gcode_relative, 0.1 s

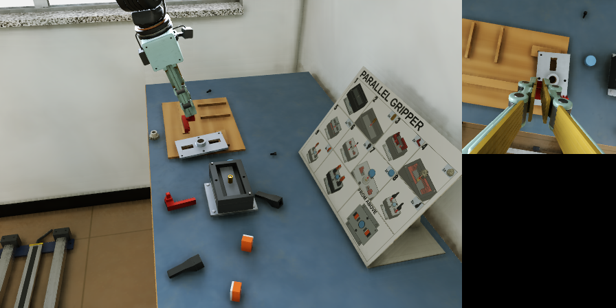R 710 479 129, 29 2 -96, 3 -100 -2, 9. Camera 628 -513 710, 16 78 -60, 98 -20 1

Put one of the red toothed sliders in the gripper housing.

G91 G1 X7.2 Y-24.3 Z0.7 A-0.2 B-0.4 C-0.3 S0.0
